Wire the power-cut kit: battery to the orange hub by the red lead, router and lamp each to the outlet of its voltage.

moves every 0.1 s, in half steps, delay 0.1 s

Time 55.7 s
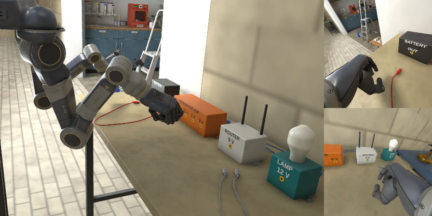C519 R510590484520592534596487477006t517532607i518562608m507544574r490540566l479539560e434608493 L451602626542591505500505400012t517473606i518437608m506456574r490460566l478461560e373609592

R451492477498466496500 L541534506496468495500t500501498i501507497m500500499r500499499l501500499
R464496483499476497500 L521524503498486496500t500501500i500501500m500500501r500499500l501500500
R471496487499482497500e507504476 L511518502499492497500t500497499i500503499m499500500
R472496485499484497500e488514446 L509516501499494497500t501491497i501506497m500500497r500500498l500500498
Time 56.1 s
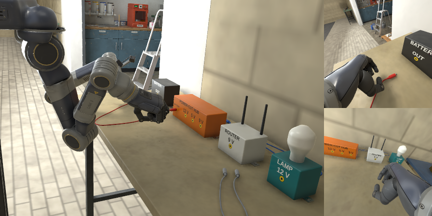C519 R497588478513592537598482509006t517532607i518562608m507544574r490540566l479539560e438608490 L463610628542589514530501405007t517471606i518441606m506457574r490460566l479461559e382606598

R472498485499484497500e476518427 L511516502498494499500t500499500i500499500m500499500r500501500l500501500
R471500487501484498500e469514430 L509514501500496500500t500501502i499496502m500500501r500500501
R471500487501486498500e469508442 L506512501500498500500l500500501
R469500486501488498500e469504451 L503514502m500500501
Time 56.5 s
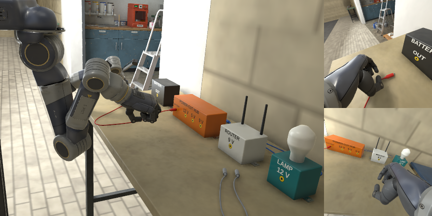C519 R491588476511592537596480521006t517532607i518562608m507544574r490540566l479539560e433611476 L465614629542589516535500406004t518467606i518441607m506456573r490460566l479461559e384606598

R469498486500488500500e471502455 L502512501i500499500
R470498484500488500500e471500459 L500508500
R468500483501488498500e467500462 L500504500
R471500487501492498500e471502471
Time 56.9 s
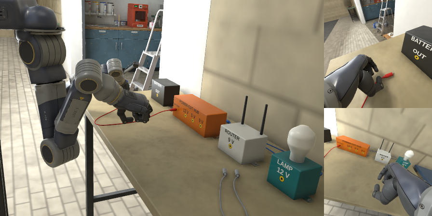C519 R485587473508592538594480529006t517532607i518562608m507544574r490540566l479539560e426612466 L466616629542589516535500406006t517468607i518439608m506456574r490460566l479461560e384606597

R484500492500496500500e486500485
R495500497
hold
hold
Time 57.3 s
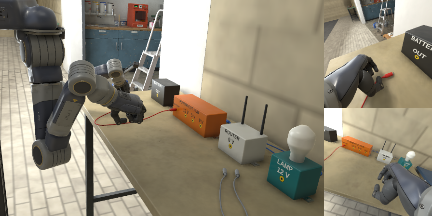C519 R480587471507592539592479534006t517532607i518562608m507544574r490540566l479539560e423612462 L466617629542589516535500406006t517468607i518438608m506456574r490460566l479461560e384606598

L506506501
L514512504500498500500
L516522505500496500500
L516532505501496498500
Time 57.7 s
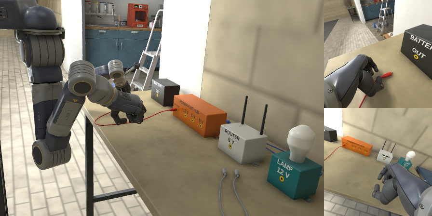C519 R480587471506592539592479534006t517532607i518562608m507544574r490540566l479539560e423612462 L468618630542589516536500407006t517468607i518438608m506456574r490460566l479461560e385605598

L510530503
L502524501
L498518499
L498512499
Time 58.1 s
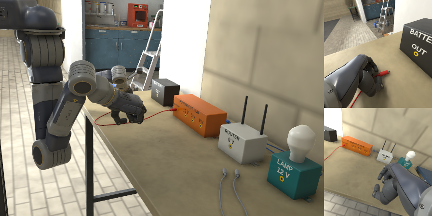C519 R480587471506592539592479534006t517532607i518562608m507544574r490540566l479539560e423612462 L470624631542589517537500407006t517468607i518438608m506456574r490460566l479461560e385606597

hold
hold
Lt500496500i501504500
Lt500495500i501505500
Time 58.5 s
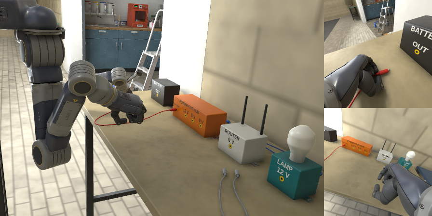C519 R480587471506592539592479534006t517532607i518562608m507544574r490540566l479539560e423612462 L470626630543589517537500407006t518468606i518439608m506456574r490460566l479461560e384606596

Li500505500
Li500505500
Li500505500
Lt499503500i500501500
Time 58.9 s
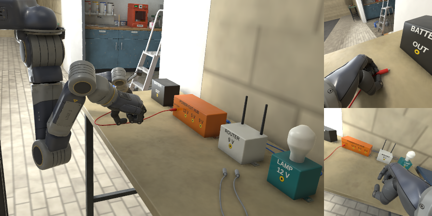C519 R480587471506592539592479534006t517532607i518562608m507544574r490540566l479539560e423612462 L470626630542589517537500407000t518463607i519445608m506456574r490460566l479461560e384606596

Lt500500498i501501498m500500499r500500499l500500499
Lt500498498i500502498m500500497r500500497l501500497
Li500504499
L498496499t500499500i500502500m500500497r500500497l501500497
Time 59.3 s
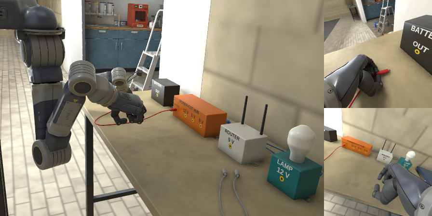C519 R480587471506592539592479534006t517532607i518562608m507544574r490540566l479539560e423612462 L470626631542589517537500407000t518464605i519446607m506456572r490460564l479461558e384606596

L498490499t500499500m500500497r500500497
L500476500t500498500i500502499m500500497l500499498
L500460500r500499498
L498452499e517486522
